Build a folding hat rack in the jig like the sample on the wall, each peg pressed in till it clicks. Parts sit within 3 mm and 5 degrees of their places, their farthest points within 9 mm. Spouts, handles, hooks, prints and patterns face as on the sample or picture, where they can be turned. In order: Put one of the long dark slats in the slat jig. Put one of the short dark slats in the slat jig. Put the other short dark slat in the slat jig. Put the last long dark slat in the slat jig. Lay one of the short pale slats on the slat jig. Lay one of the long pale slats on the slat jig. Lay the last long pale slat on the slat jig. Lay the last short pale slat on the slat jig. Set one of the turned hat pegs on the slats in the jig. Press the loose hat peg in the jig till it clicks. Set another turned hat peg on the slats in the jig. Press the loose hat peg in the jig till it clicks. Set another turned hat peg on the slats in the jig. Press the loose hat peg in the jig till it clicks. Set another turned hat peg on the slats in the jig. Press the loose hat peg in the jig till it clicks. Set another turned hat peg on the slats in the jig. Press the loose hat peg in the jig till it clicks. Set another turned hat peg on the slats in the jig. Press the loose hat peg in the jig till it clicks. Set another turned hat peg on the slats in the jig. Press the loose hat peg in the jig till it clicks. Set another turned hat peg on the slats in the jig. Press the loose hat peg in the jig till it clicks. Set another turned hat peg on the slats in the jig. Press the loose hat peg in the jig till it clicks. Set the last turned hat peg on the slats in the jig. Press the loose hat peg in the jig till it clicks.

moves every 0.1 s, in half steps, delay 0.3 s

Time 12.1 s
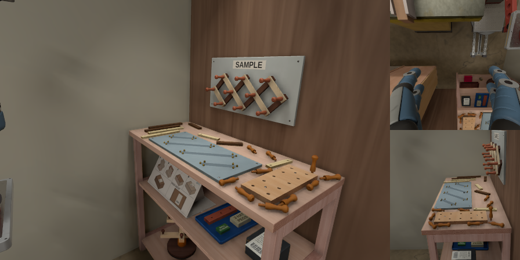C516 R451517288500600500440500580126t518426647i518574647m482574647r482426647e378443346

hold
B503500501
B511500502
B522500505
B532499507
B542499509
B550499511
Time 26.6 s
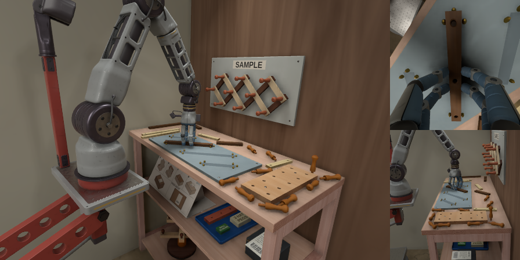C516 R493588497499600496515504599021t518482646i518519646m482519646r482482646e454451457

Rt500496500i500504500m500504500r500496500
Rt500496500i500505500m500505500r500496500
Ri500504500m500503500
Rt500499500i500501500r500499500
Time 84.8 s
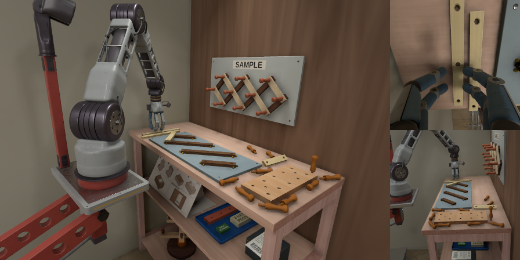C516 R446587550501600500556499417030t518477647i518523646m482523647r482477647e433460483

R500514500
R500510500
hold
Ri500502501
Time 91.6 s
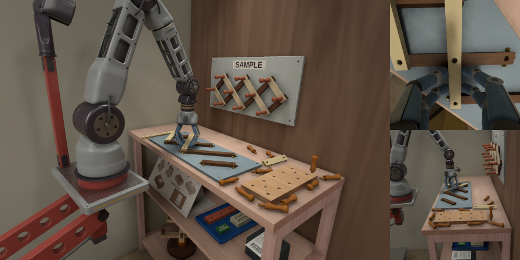C516 R492586487501600500599499485025t518479646i518520646m482520646r482480646e451447449

Rt500499501i500502501m500502501r500499501
Rr500499501
hold
Rr500499500
R500496500
R500492500
R498486502500502500500
R493480509500504500500
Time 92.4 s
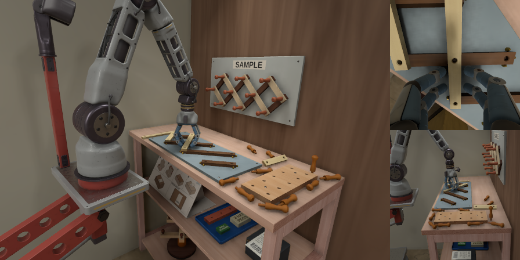C516 R492585487501600500599499485033t518476647i518525647m482524647r482476647e450447448

R482478527500510500500
R469482547500520500500
R451488573500530500500
R437492589500536500500
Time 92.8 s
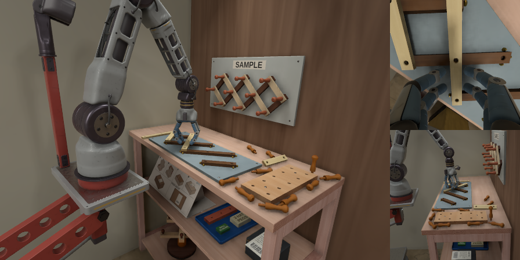C516 R490581490501600500598499481033t518476647i518525647m482524647r482475647e447446447

R431496600500540500500t500499500
R427496603500544502500
R428498605502544502500
R428498605502544502500
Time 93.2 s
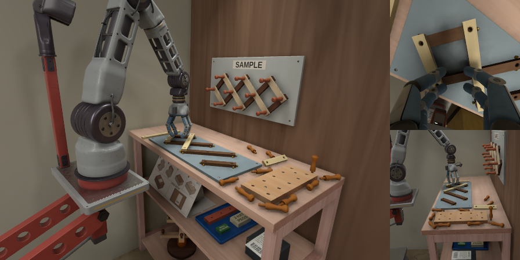C516 R478579508501600499590498457033t518476647i518525647m482524647r482475647e443447455

R433500598500540502500
R439504587500536502500
R454514566502528500500
R469522545502520500500
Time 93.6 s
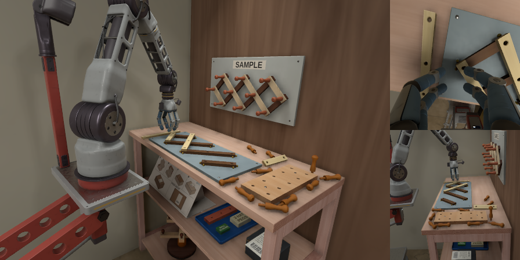C516 R463579531501600499572499431034t518475647i518525647m482524647r482475647e439452467

R486522525
R495518509500504502500
R500512500
hold
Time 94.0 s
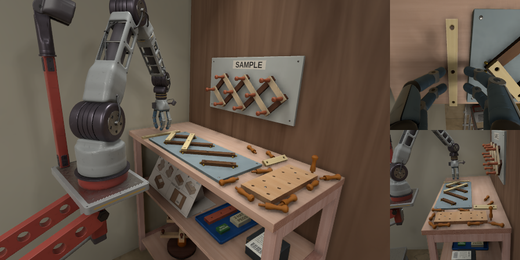C516 R456583542501600499560499420034t518475647i518525647m482524647r482475647e437456476

R500500500
hold
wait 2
R500508500
R500518500
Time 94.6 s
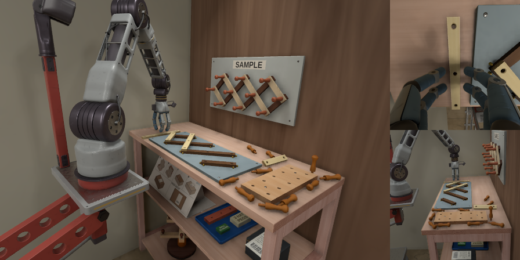C516 R456584542500600499560500420034t518475647i518525647m482524647r482475647e437456477

R500526500
R500528500
R500524500
R500514500502500498500
R500508500
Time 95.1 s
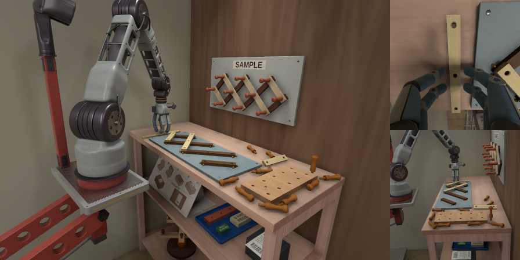C516 R456588542500600499560500420034t518475647i518525647m482524647r482475647e438458480

R500502500500500500500
R500502500
hold
Rt500503500i500498500m500498500r500501500
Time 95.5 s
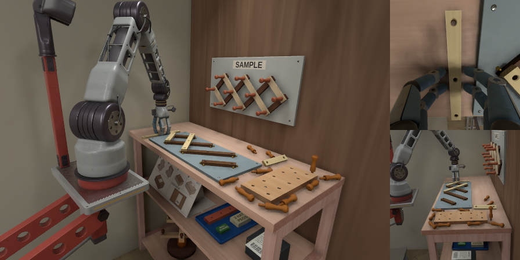C516 R456591542501600500560500420033t518475647i518525647m482524647r482476646e438459481

Rt500506500i500495500m500495500r500505500
R500504500
Rt500505500i500495500m500495500r500505500
Rt500507498i500491498m500491498r500508498
Rt500521491i500473488m500473488r500526488
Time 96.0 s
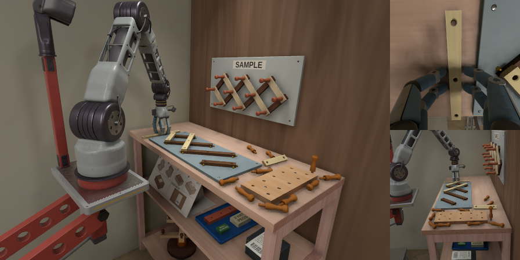C516 R456591542501600500560500420028t518479647i518522647m482522647r482478646e438459481

Ri500473487m500473487r500526488
Rt500516493i500477490m500478490r500522490
R500500500500498500500t500515494i500479491m500479491r500520492
R500494500
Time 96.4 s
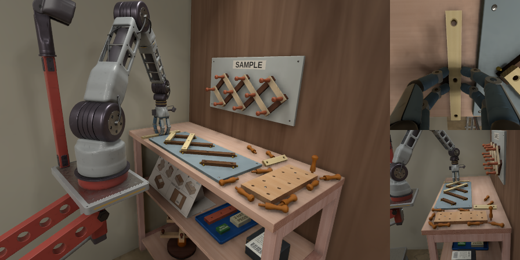C516 R456591542501600500560500420018t518483646i518517646m482517646r482483645e438459481

R500484498m500480491
R503468495
R509456491500498500500
R522456474500492500500t500514494i500480492m500480492r500519492
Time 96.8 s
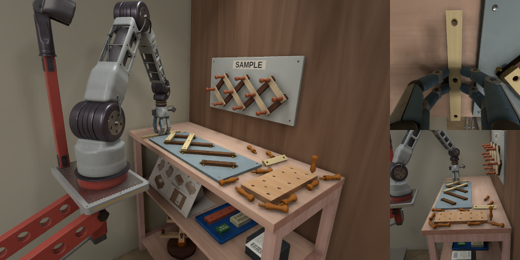C516 R456590542501600500560500420018t518483646i518517646m482517646r482483645e438458480

R539464453500486500500
R558476432498480500500
R571488414498474500500
R580496404500470500500
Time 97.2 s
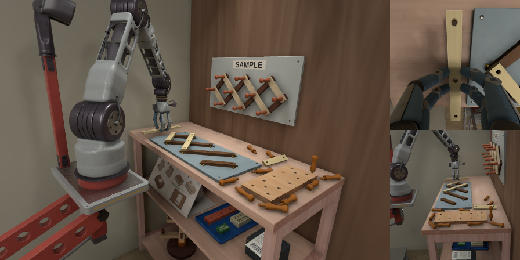C516 R459582538501600500564500423018t518483646i518517646m482517646r482483645e438453471

R583498400500470500500
R583500400498470500500
R583500400498468498500
R583500400500468498500
